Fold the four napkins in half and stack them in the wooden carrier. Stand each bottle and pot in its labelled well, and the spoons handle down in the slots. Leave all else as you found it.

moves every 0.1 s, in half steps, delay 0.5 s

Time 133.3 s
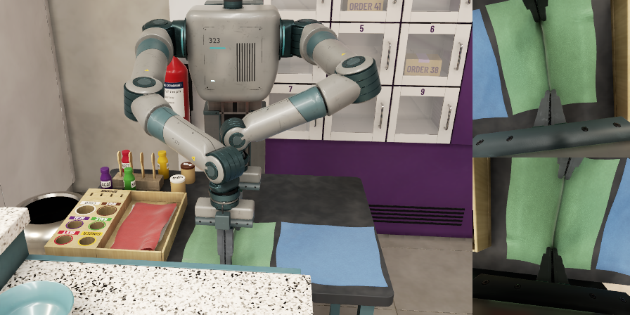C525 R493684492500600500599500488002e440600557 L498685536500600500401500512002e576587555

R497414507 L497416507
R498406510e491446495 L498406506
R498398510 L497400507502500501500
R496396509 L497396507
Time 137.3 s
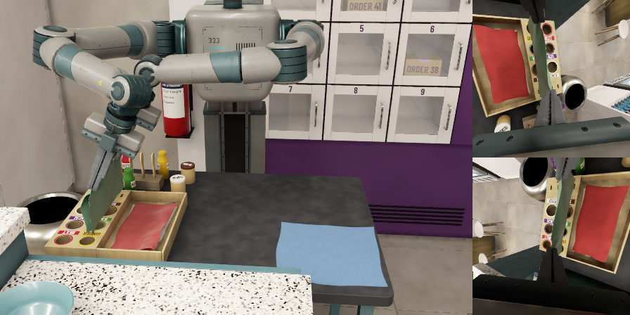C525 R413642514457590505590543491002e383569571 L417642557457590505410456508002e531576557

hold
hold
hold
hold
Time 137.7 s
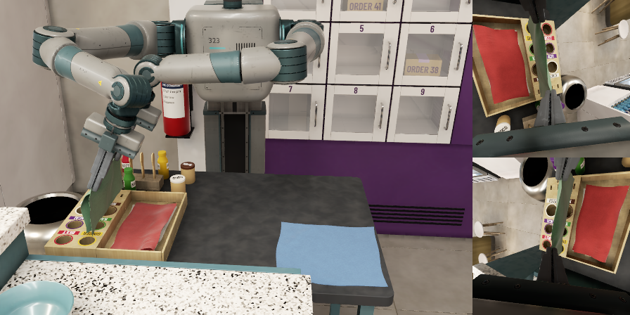C525 R413642514457590505590543491002e383569571 L417642557457590505410457508002e531576557

hold
R502500501499498502500 L504500501
R503504499 L506504502497500501500
R507510498499498504500 L510512502499500504500
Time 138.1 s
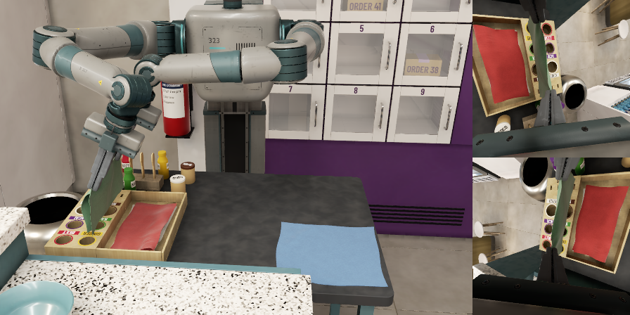C525 R413642514457590505590543491002e383569571 L417642557457590505410457508002e531575557

R513516501 L514518501
R519524501500500506500e528510483 L520524499500500504500
R525528501 L524528499500500506500
R528530500502500507500 L528532500500500506500
R528530500500500506500 L530532501502500507500
R528530500500500506500 L530530499502502507500
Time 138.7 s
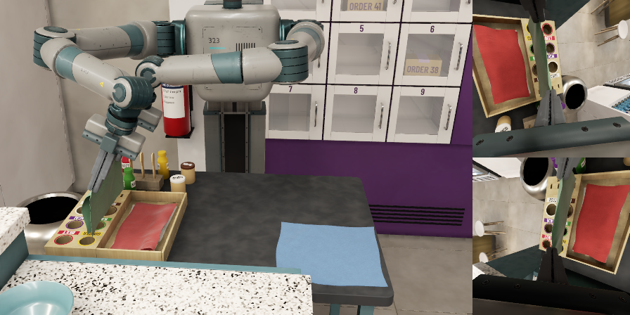C525 R413643513456590504589544492002e383569571 L417643557456590504411456509002e532576556

R528530500499500508500 L529530498502502507500e536528495
R528530500501500509500 L528530500500500506500
R530528499501500509500 L528528500499500508500
R530528501501500509500 L530528501501500509500
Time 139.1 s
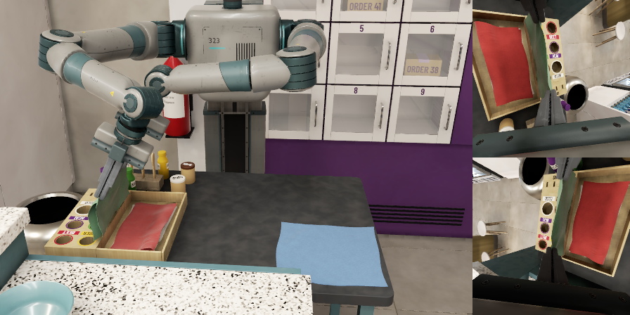C525 R417648513453588504588547492002e388571568 L421648556453588504412453508002e537580555

R530526499499500508500 L530528499501500509500
R530526499499498508500 L530526499501500509500
R530526499501498509500 L530526499501500509500
R530526501501500509500 L532524500501500509500
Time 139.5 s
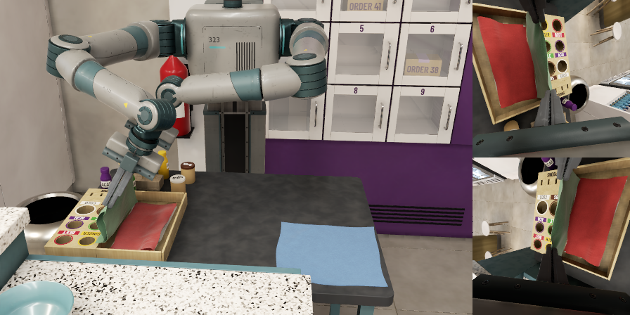C525 R421653513449586505586551492002e393574565 L426653556450586505414450509002e543584554

R532524500501500509500 L532524500501500509500
R534522500499500508500 L532524500501500509500
R534522500499500508500e556512483 L532524500501500509500
R532522500500500506500e562502485 L532524500501500509500e531524503
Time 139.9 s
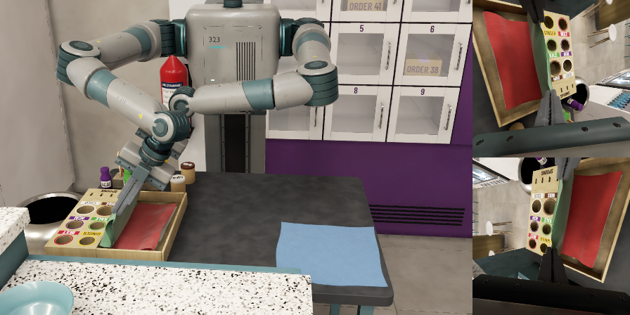C525 R426658512445584505583555492002e400577562 L430658555446584505417445508002e550589554

R532522500502500507500e562504485 L535524499e543528506
R532522500502500507500e558514488 L534522500500500506500e545526507
R534522500502500507500 L535522499500500506500
R535522499499500508500 L535522499501500509500
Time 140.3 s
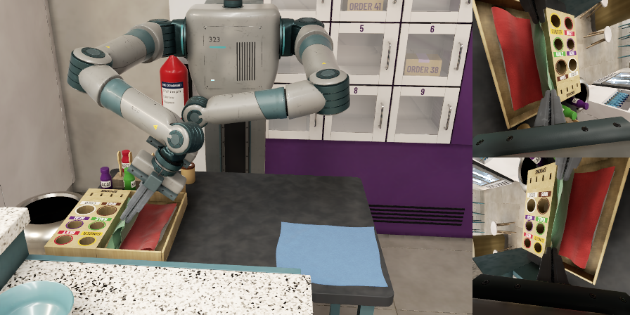C525 R431663512441581505580559493002e407581560 L435663555441581506420441508002e558594554

R535522499499500508500 L535524499501500509500
R535522499499500508500 L534524500502500507500
R534522500500500506500 L534522500500500506500
R532520502500498506500 L532520500500500506500
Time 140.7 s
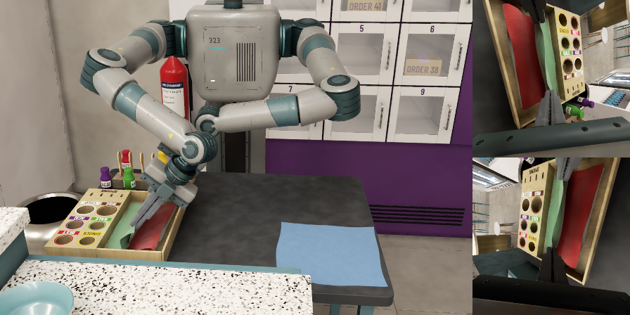C525 R437667511438578506578563493002e416581558 L441667554438578506422438508002e565598555

R528516500 L528516500
R521512502500500504500 L521512502500500504500
R514508501 L514508501
hold
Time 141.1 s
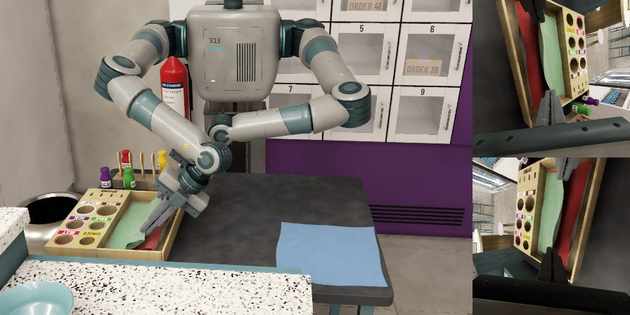C525 R443671511434575506575566493002e425586556 L447671554435575506425434507002e573603556

R502500501
hold
hold
hold
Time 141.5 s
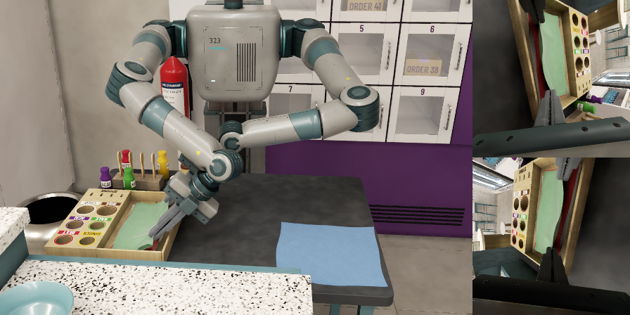C525 R447674510432573506573568493002e432589556 L451674554432573506427432507002e579607558

hold
hold
R497498501 L497500503
hold
hold
R499498504 L499498502
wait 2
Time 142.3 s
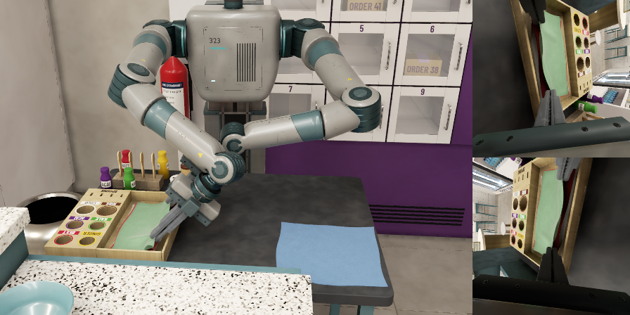C525 R448675510432573506573568493002e433590556 L452675553432573506427432507002e580608559

hold
R497494503500500500510 L496494505500500500510
R492490503500500500519 L492490505500500500519
R490486503 L489486506
R490486503500500500507 L492486505500500500507
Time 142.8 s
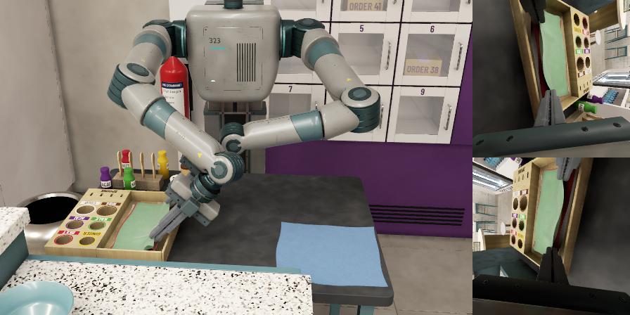C525 R447675510432573506573568493002e433590556 L451675553432573506427432507002e580608559

R492486503 L494486504
R497484503 L497486503
R506480502 L506482502
R514476501 L514476501
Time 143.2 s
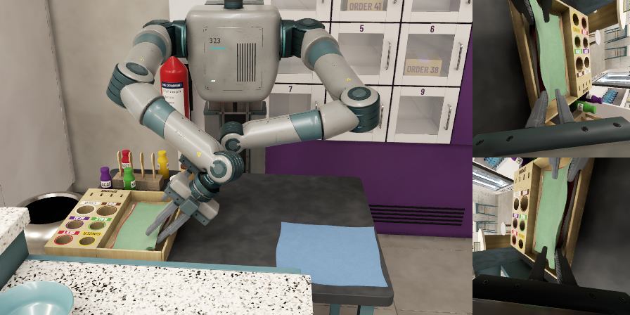C525 R447674510432573506573568493021e432590556 L451674554432573506427432507021e579607559

R530466501 L532464500
R543456500501502498500 L548454497501502498500e543466504
R555452496498508493500 L566452496498508493500e550452504
R562456496497514486503e546474498 L582456493499514487503e552444505
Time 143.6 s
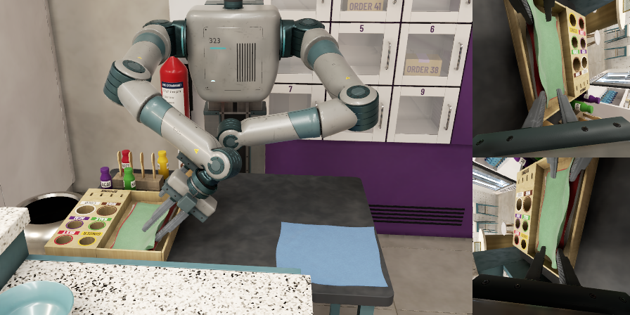C525 R446672510432573506573568493028e431588556 L450672554432573507427432507028e578606558

R560468495497522480500e536478501 L589470492497522480500
R555478496495526474500 L592480489497524475500
R551486496494528472500 L591488486496528473500
R549490495494528472503 L589490485494528472503
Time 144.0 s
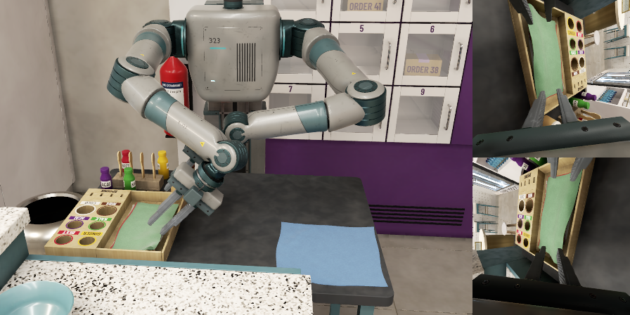C525 R451666510432573507573568493028e433586556 L455666553433574507427432508028e583603558

R548492497491526473500 L589490485491528473500
R550490498491528473500 L590490484491528473500
R550490498489528474500 L593490482489528472500
R551490496489528474503 L591490482489528472503
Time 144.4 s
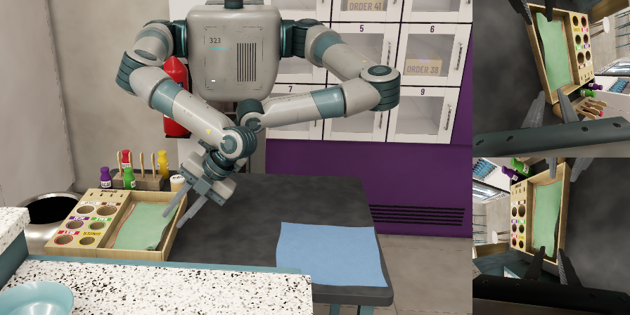C525 R461661509443581513579559482031e439582555 L470661551442581512421441518031e590594559

R551490496488528476500 L590490479487528473500
R552490499488528476500 L590490477488528476500
R552490499487528478500 L591492475487530478500
R552492499486530480500e494496498 L590492473486530480500e520468510
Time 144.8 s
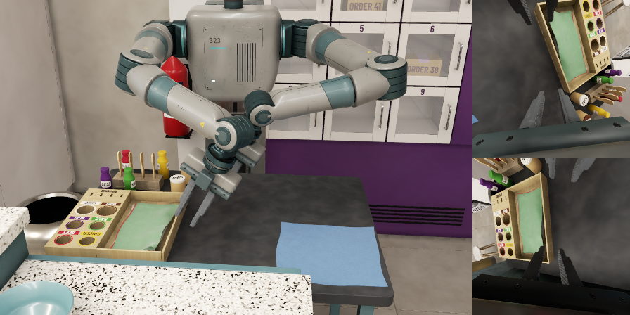C525 R469660508458589517583545467034e438581555 L486660548458589517417455533034e594587560

R549492500488532482500 L591494471488532482500
R551494501489532485503 L590496468489532485503
R551496502490532487500 L590498468490532487500
R552500503491532490500 L588498468490532487500
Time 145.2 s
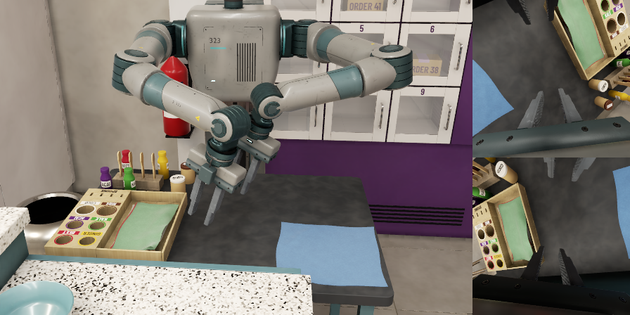C525 R478659507474595516581530450037e435581555 L501659544474595516419469550037e597581561

R550500504490534492500 L587500465491534490500
R550502504492534493500 L585502464492534493500
R549502506493534495500 L583504464493534495500
R551504507495534496500e535506499 L583504464493534495500
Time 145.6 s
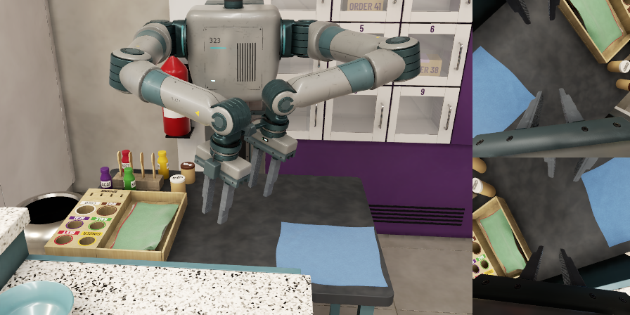C525 R487658506486598512573519435040e434580555 L516658539485598512427481566040e602576563

R553504508495536496500e536506501 L581504463495536496500
R552504510495536496500e537504499 L580504460495536496500
R554504510494536498500 L575504461495536496500
R554504510494534498500 L575504461493534495500
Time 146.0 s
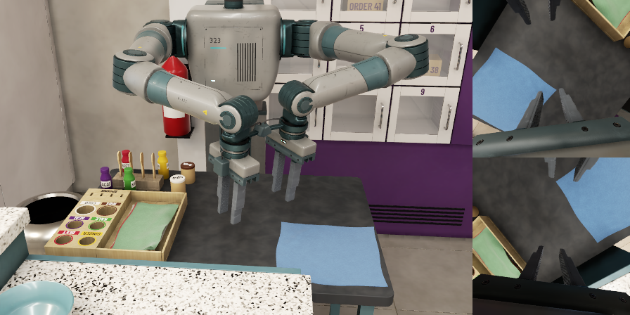C525 R495658506493599509560512421040e435581555 L531658532492599510441488579040e608575566

R556504511494534498500 L574504460493534497500e517502511
R556504511494534498500 L574504460494534498500
R558504512494534498500 L571504457494534498500
R558504512494536498500 L568504458494536498500
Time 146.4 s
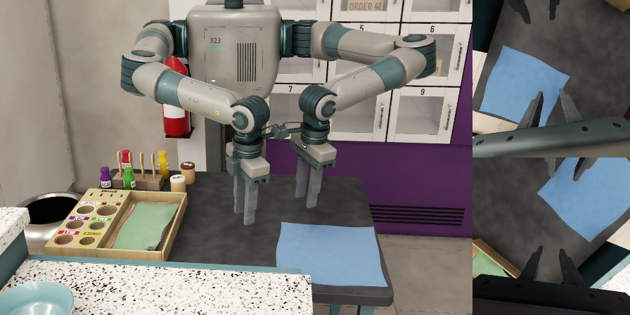C525 R504659507496600508542509410040e440582555 L545659526496600508458491590040e614576570

R560504511494536498500 L568504458494536498500
R560506511494534500500 L566506457494534500500
R562516511494532500500 L563516458494534500500
R560532511494530500500e563520514 L559532463494530500500
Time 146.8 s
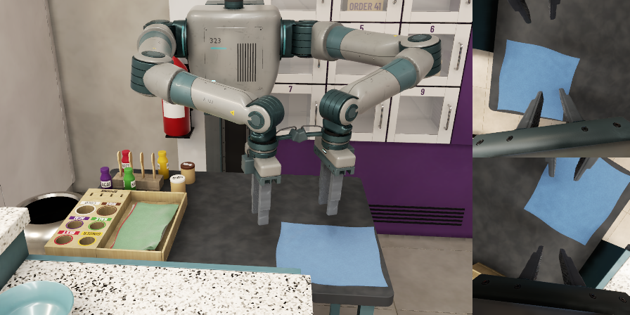C525 R514660509498600505523506403040e446582556 L557660519498600506477494597040e618576573

R548560508496524499500e563534514 L549558472494524498500
R536582506498516499500e560552517 L537580482496516499500
R522590504 L523590490
R514584503498504499500 L514584497
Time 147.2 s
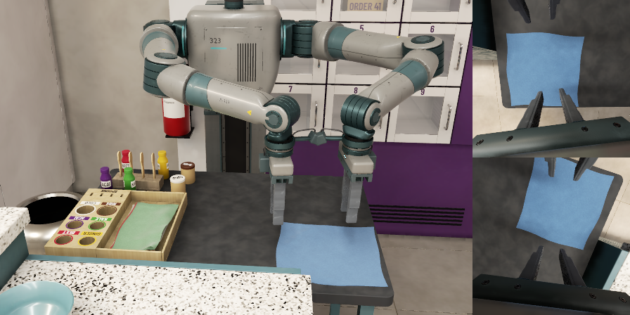C525 R525661510499600502503502400040e454583557 L569662511499600503497497600040e621578575

R506564502 L506564500
R503544503 L503544503
R501524503 L501524503
hold
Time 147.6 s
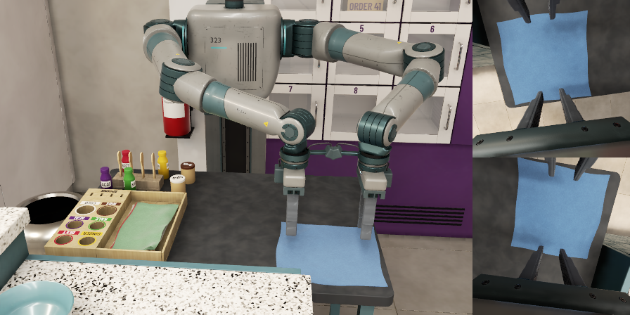C525 R533672511500600501490501401040e463588559 L577672506500600501511499599040e622582575

hold
hold
hold
hold
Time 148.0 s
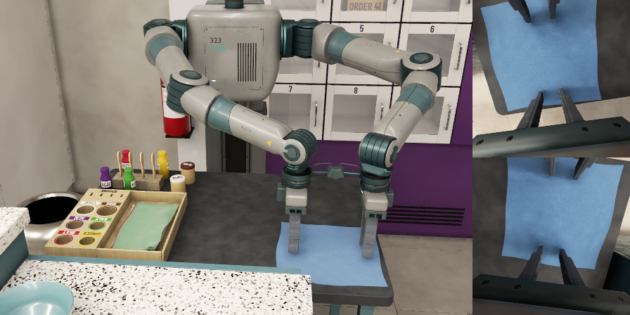C525 R534683511500600500489500401040e467596561 L578683505500600500511500599040e621589575

hold
R495496502 L497496501
hold
hold
L497496503
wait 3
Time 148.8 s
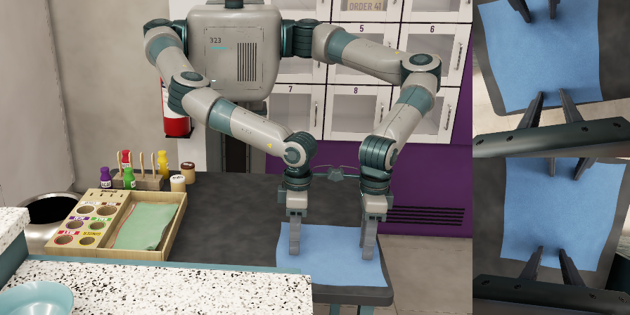C525 R535684511500600500489500401040e468597561 L579684505500600500511500599040e621590575

R499500504 L497500501
R499504504 L497504501498500499500
R497506503498500499500 L497506501
R497506503 L499508502
R497504503 L499508502
hold
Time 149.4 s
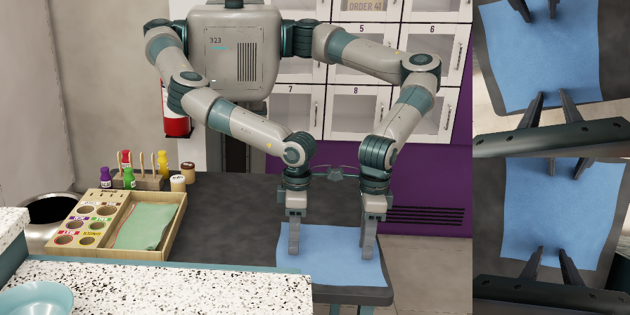C525 R534684511500600500489500401040e468597561 L578684505500600500511500599040e621590575

L499506502
L499504502
R497506501
hold
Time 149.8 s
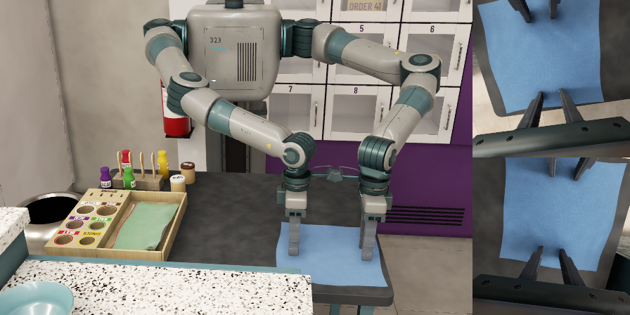C525 R535684511500600499489499401040e467598561 L578685505500600500511500599040e621590575

R497504501499500502494 L499504502498500499493
R496504499 L499504497
R496504494498500499493 L498504495497500501494
R497504492498500499500 L498504493
R495504492498500499495 L497504490498500499494
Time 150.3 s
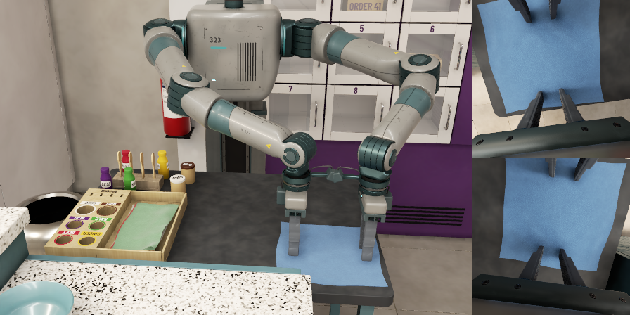C525 R535684511500600500489500401040e468598561 L578685505500600500511500599040e621590574

R495504490 L497504490
R495504490498500499494 L497504490498502499494
R495504490 L497504490
R495504492497500501494 L497504490497500501494
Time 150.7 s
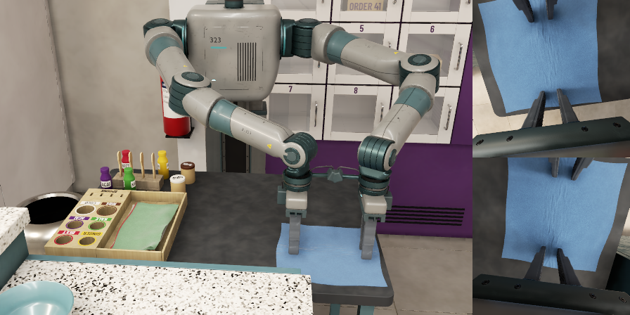C525 R535684511500600500489500401028e469598561 L578685505500600500511500599029e621590574

R495504492 L497504490
R495506490499500502494 L497504490498500499494
R494504487500500500494 L498504489498500499494
R496504488500500500495 L498504489498500499495
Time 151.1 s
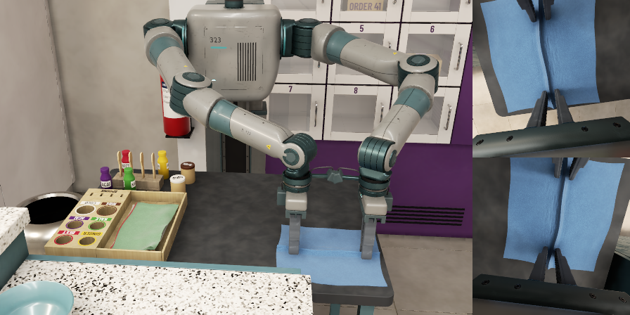C525 R535684509500600500489500401018e469598562 L578685504500600500511500599018e620591574

R495506492
hold
hold
R496504499
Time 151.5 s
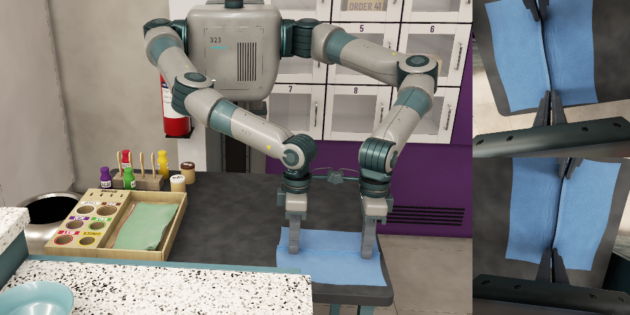C525 R534684508500600500489500401004e471598562 L578685503500600499511501599004e619591573

hold
hold
R496498499 L498498499
R496490500 L498488499
R496474500 L498474499
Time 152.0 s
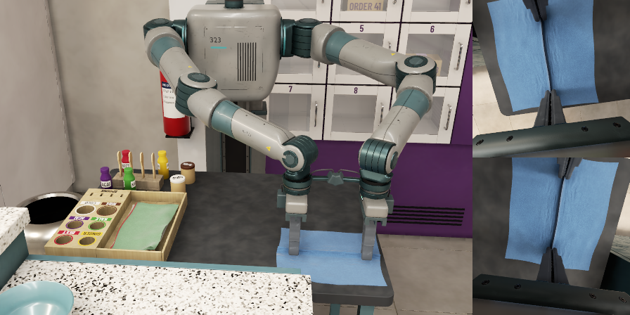C525 R534684507500600500489500401002e473599563 L578685501500600499511501599002e618591572

R497458503 L497456501500502500500
R496438505 L497438503
R498426506 L499424504
R498414506 L499412504
R499404504 L499402504
R499398504e499444497 L499398504502500501500
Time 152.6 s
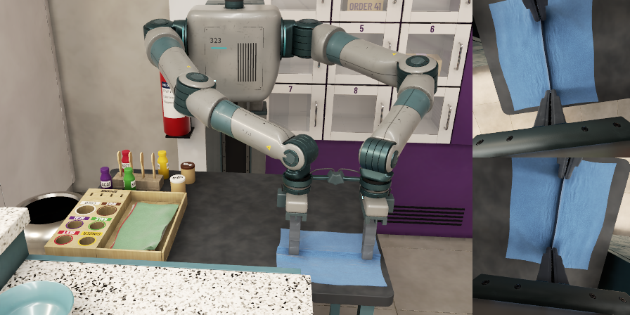C525 R534683506500600500489500401002e472598562 L578683501500600499511501599002e618590573

R497394503e503440497 L496396505
R494396504e504438500 L493394506
R492398505502498501500 L490396509502496501500
R481408505503492499500 L482408519503490499500
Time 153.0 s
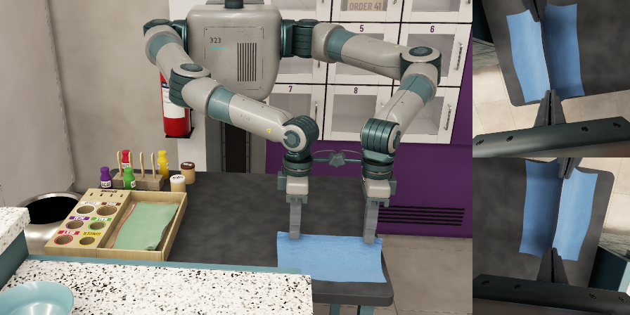C525 R534671506500600499489499401002e469592561 L578670501500600499512501599002e620585574

R470422505503484499500 L472422528503484499500
R458444503503476499500 L460444538503478499500
R450466502503472499500 L450464545504472500500e494474500
R447480503504470500500 L446480550504470501500
